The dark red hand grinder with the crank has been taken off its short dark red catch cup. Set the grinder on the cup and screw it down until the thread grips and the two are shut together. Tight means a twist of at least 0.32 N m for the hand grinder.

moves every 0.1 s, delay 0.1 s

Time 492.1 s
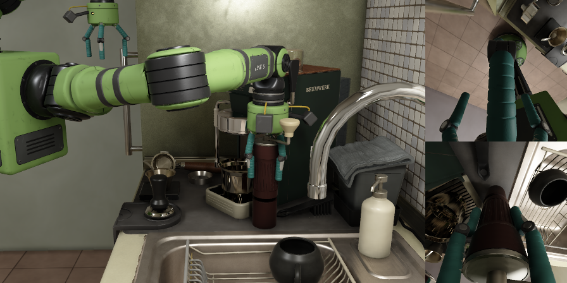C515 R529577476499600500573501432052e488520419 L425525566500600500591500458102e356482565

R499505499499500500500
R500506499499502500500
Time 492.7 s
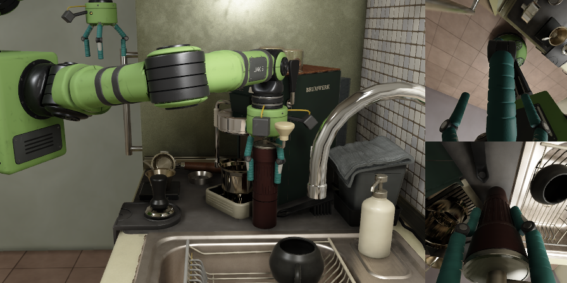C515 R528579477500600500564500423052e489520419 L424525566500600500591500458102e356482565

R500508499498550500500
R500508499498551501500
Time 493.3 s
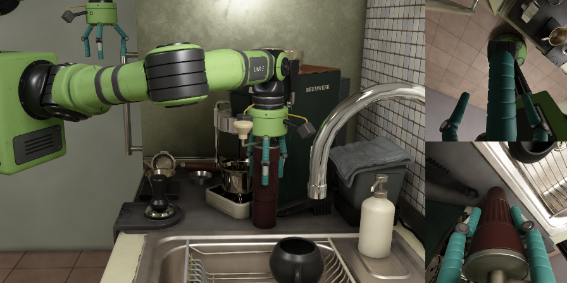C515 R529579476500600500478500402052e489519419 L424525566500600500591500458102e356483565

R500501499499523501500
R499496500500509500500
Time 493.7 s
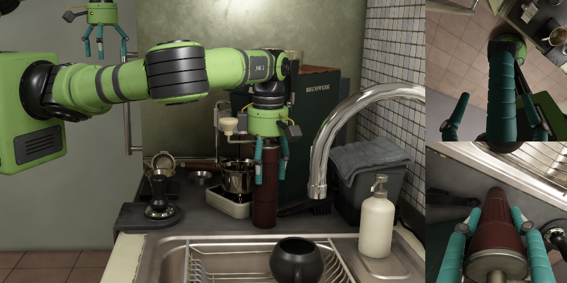C515 R529579476500600500447500415052e488518419 L425525566500600500591500458102e356483565

R499494500500463500500e501505499
R499496500500455500500
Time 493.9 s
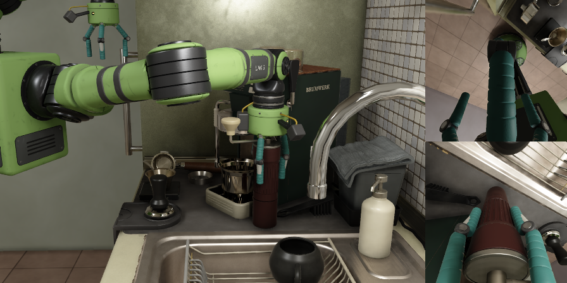C515 R529578476500600500458500409052e488518419 L425525566500600500591500458102e356483565

R499497500500452500500
R500499500500451500500
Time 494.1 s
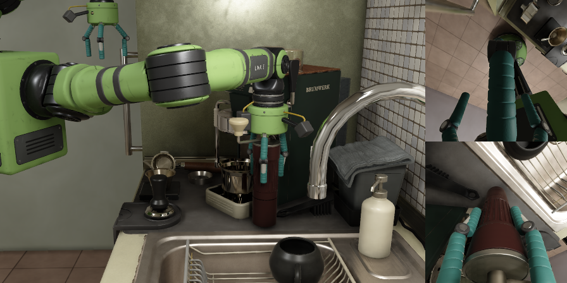C515 R528577476500600500484500401052e488520419 L425524566500600500591500458102e356482565

R500498500500450500500
R499498500500450500500
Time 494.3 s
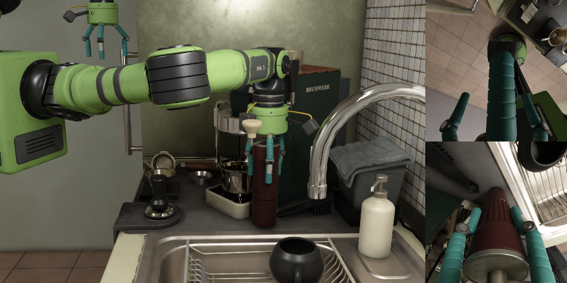C515 R529578476500600500515500401052e488520419 L425525566500600500591500458102e356482565

R499498500500455500500
R499498500500463500500
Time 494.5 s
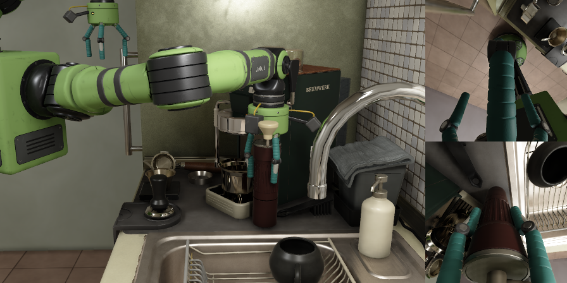C515 R529578476500600500546500411052e488520419 L425525566500600500591500458102e356482565

R499498500500477499500
hold
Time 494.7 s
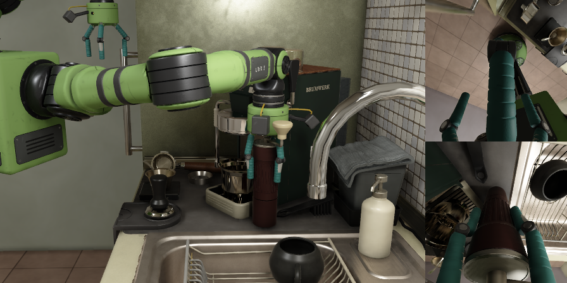C515 R529578476499600500567500425052e489520419 L425525566500600500591500458102e356482565

hold
hold
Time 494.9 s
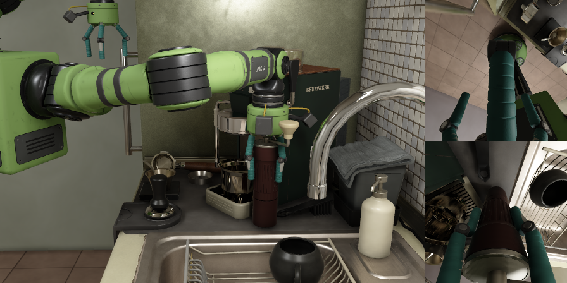C515 R529578476500600500573500432052e488520419 L425525566500600500591500458102e356482565

hold
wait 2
R499497500
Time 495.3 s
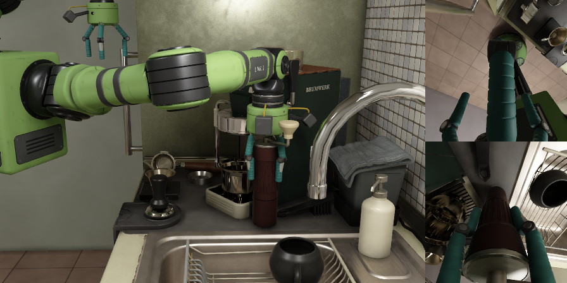C515 R529578476500600500573500432052e488520419 L425525566500600500591500458102e356482565

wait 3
R499504499499500501500
R500509499499502501500
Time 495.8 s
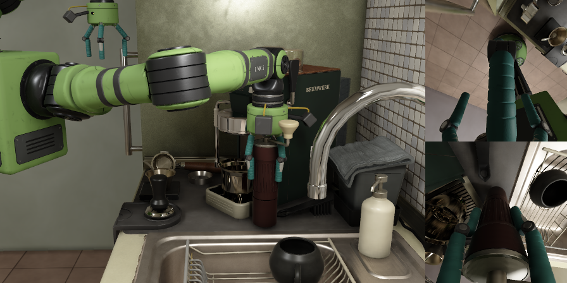C515 R528578476500600500573500432052e488520419 L425525566500600500591500458102e356482565

R500509499499512501500
R500507500499524500500
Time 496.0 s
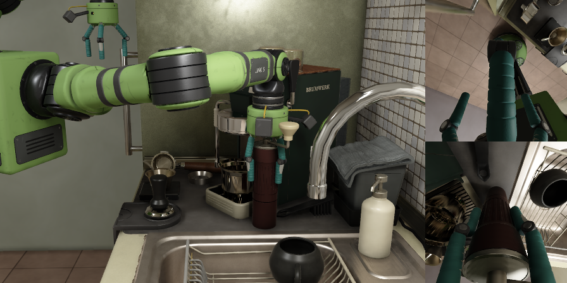C515 R528579476499600500573500431052e489520419 L425525566500600500591500458102e356482565

R501507500499537500500e501502501
R501507500499545501500e501502501
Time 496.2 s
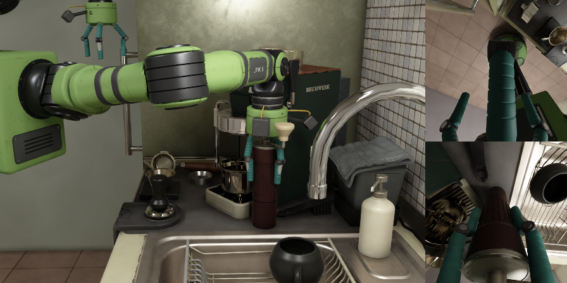C515 R528579476500600500563500423052e489520419 L424524566500600500591500458102e356482565

R501507500499549501500e501502501
R500507500499550500500
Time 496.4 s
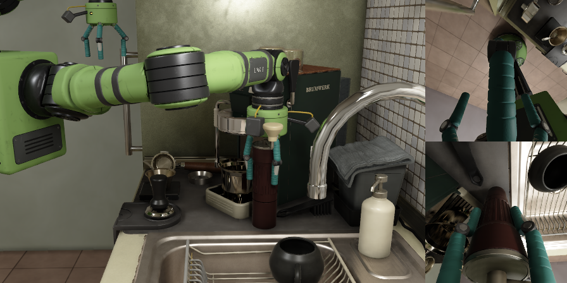C515 R528579476500600500540500408052e489520419 L424525566500600500591500458102e356482565

R500507500499551500500
R500507500499550501500
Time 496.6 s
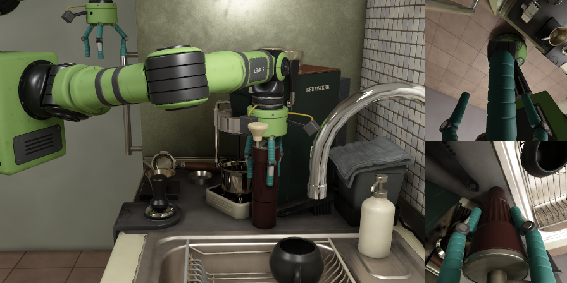C515 R528579476500600500510500400052e489520419 L424525566500600500591500458102e356483565

R501507500499545501500
R500506500499538501500
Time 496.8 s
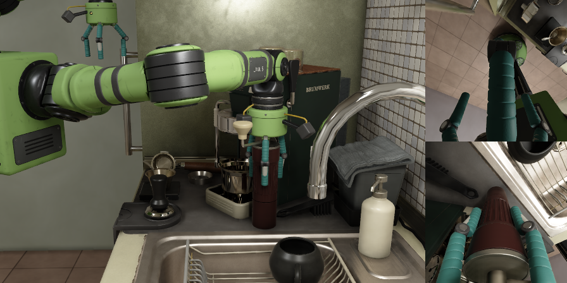C515 R528579476500600500478500402052e488520419 L424525566500600500591500458102e356483565

R500501501499524500500
R499495501500509500500
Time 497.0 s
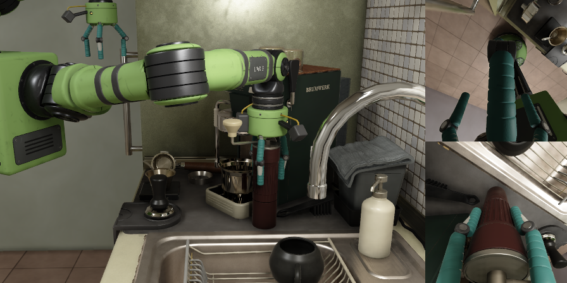C515 R528579476500600500454500411052e488519419 L424525566500600500591500458102e356483565

R499494501500491500500
R499494500501477500500
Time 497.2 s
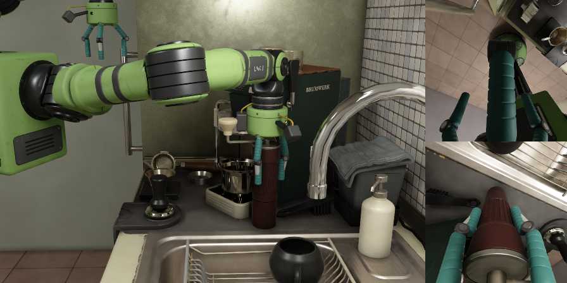C515 R528579476500600499447499415052e488519419 L425525566500600500591500458102e356483565

R499495500500464500500
R498496500500456500500
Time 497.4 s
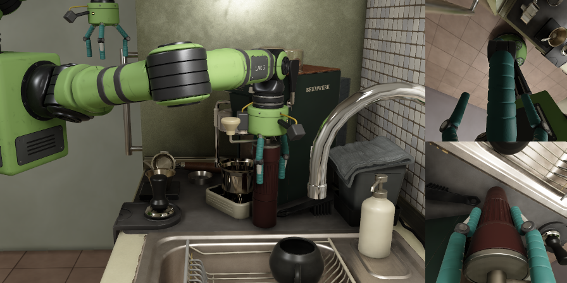C515 R529578476500600500458500409052e488519419 L425525566500600500591500458102e357483565

R499497500500451500500e501506499
R500498500500450500500
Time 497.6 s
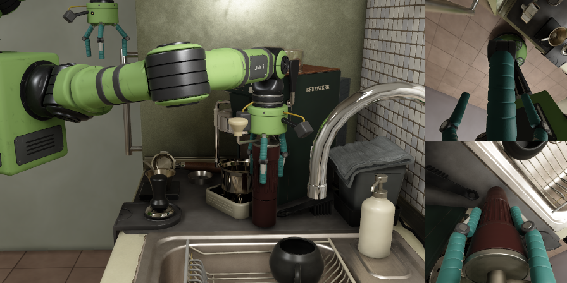C515 R528578476500600500483500401052e488519419 L425525566500600500591500458102e356483565

R500498500500449500500
R500498500500451500500
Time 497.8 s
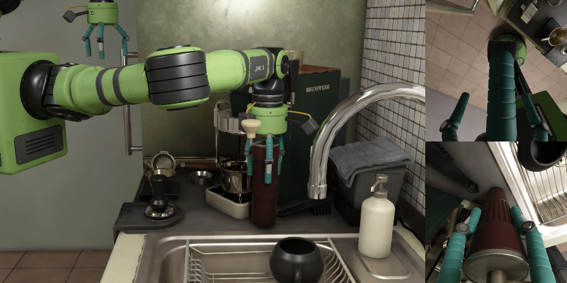C515 R528578476500600500515500401052e488520419 L425525566500600500591500458102e356482565

R499498500500456500500
R499499500500464500500
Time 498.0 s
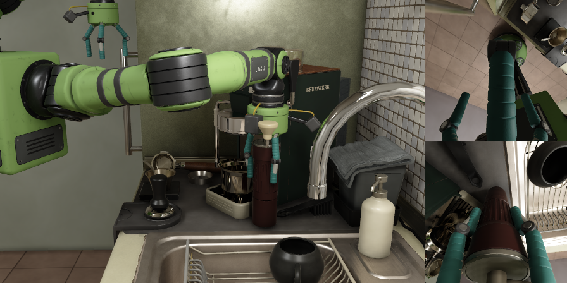C515 R529578476500600500546500411052e488521419 L425525566500600500591500458102e356482565

R499504500499477500500
R500509499499491500500
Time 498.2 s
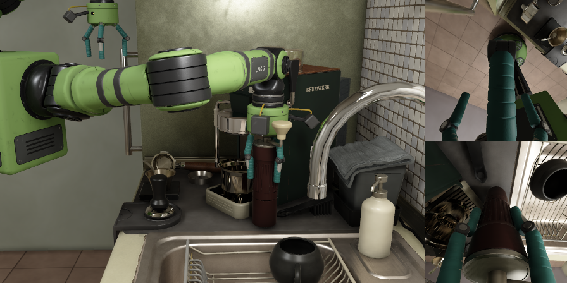C515 R528578476500600500566500425052e489521419 L425525566500600500591500458102e356482565

R500508499499509500500
R500507499499524500500
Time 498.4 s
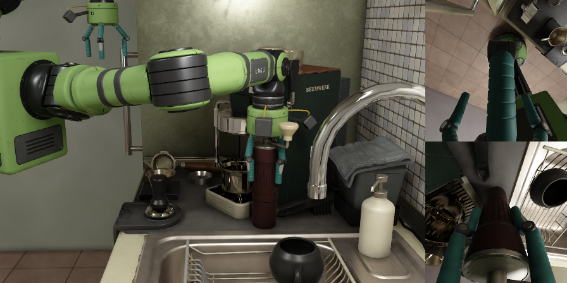C515 R528579476500600500572500431052e489521419 L425525566500600500591500458102e356482565

R501507500499537501500
R501508500499545501500
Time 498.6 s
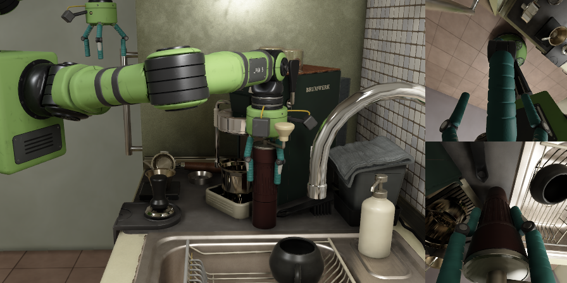C515 R528579476500600500564500423052e489521419 L424524566500600500591500458102e356482565

R500508500499550500500e501501501
R500508499499552500500e500501500
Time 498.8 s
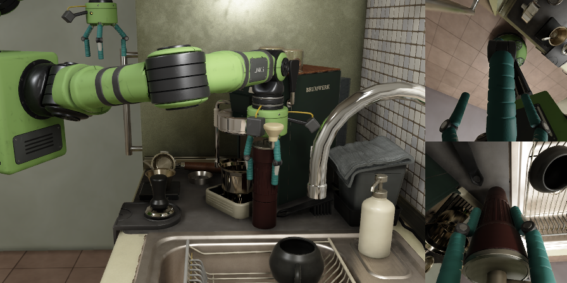C515 R528579476500600500541500409052e489520419 L424525566500600500591500458102e356482565

R500508500499552501500e501501501
R501507500499551501500
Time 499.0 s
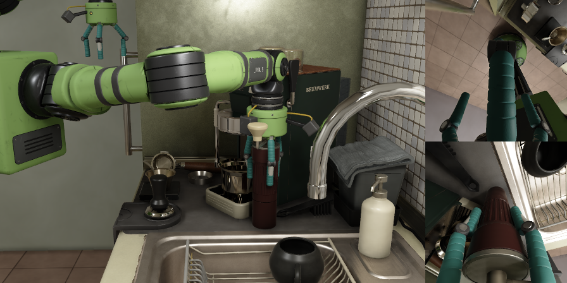C515 R528579476500600500510500401052e489520419 L424525566500600500591500458102e356482565

R500507500499545501500
R500506500499538500500
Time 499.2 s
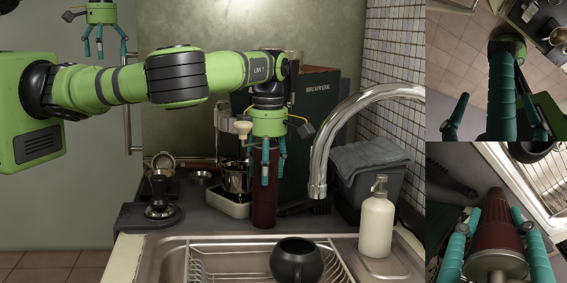C515 R528579476500600500478500402052e489520419 L424525566500600500591500458102e356482565

R499501500500524500500
R499496500500510500500
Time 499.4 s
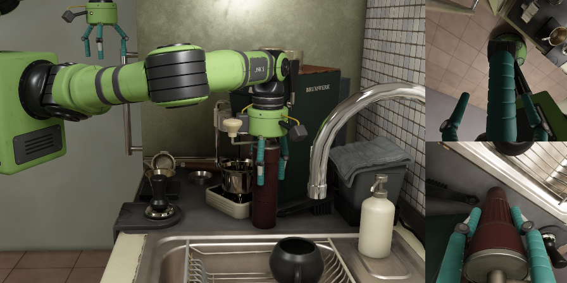C515 R528579476500600500455500411052e489520419 L424525566500600500591500458102e356482565

R500494501500492500500
R500494501500477500500
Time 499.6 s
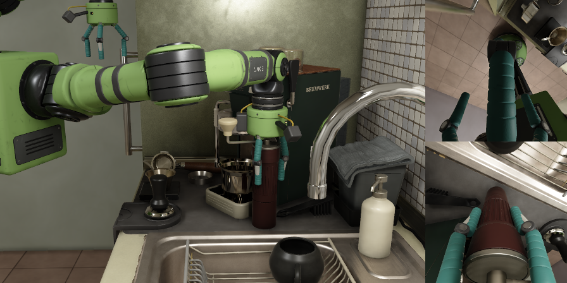C515 R528579476500600500447500415052e488519419 L425525566500600500591500458102e356483565

R499494500500464500500
R498496500500456500500
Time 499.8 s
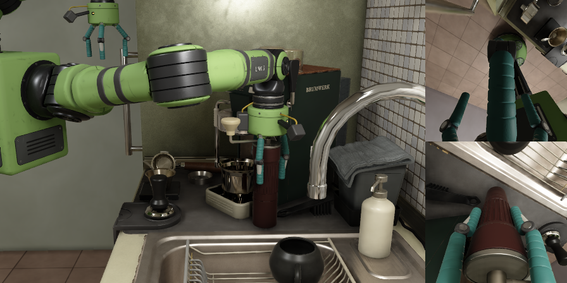C515 R529578476500600500458500409052e488519419 L425525566500600500591500458102e356482565

R499497500500451500500
R499498500500450500500e500504499
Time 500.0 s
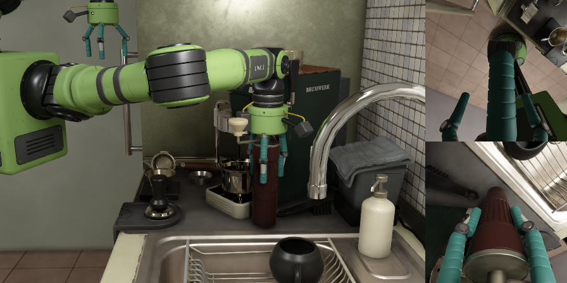C515 R528578476500600500484500401052e488519419 L425525566500600500591500458102e356482565

R500498500500450500500
R499498500500451500500
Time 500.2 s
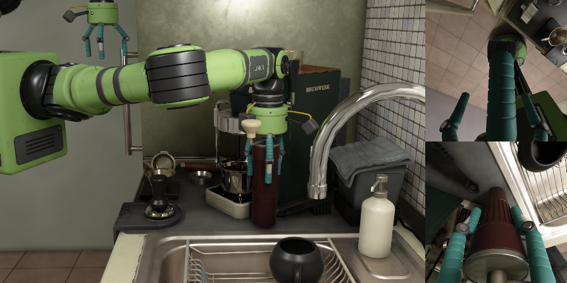C515 R528578476500600500516500401052e488520419 L425525566500600500591500458102e356482565

R499498500500456500500
R499499500500463500500
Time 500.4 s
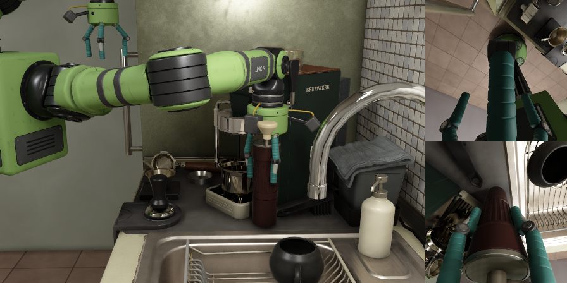C515 R528578476500600500545500411052e488521419 L425525566500600500591500458102e356483565

R499499500500477500500
hold
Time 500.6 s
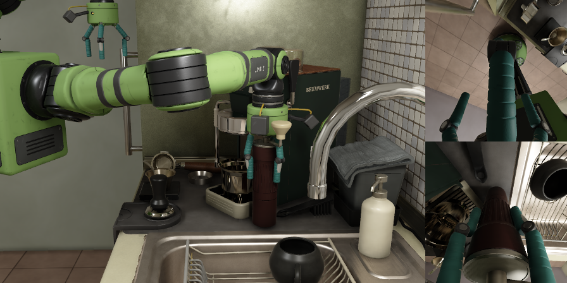C515 R528578476500600500566500425052e488521419 L425525566500600500591500458102e356483565

hold
hold
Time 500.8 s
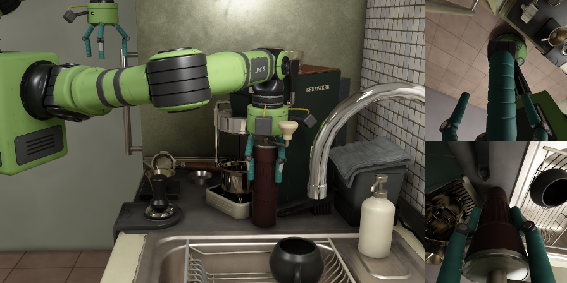C515 R528578476500600500573500431052e488521419 L425525566500600500591500458102e356483565

R500504499499500500500
R500512499
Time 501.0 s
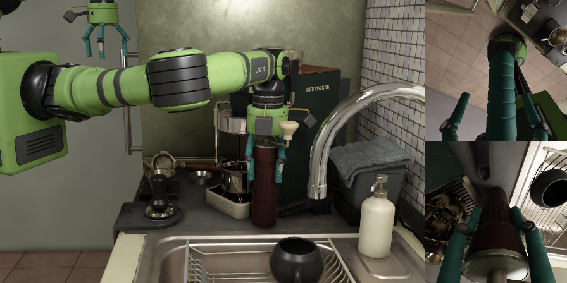C515 R528578476500600500573500431052e488521419 L425525566500600500591500458102e356483565

R501516498498500501500
R501520498498502502500
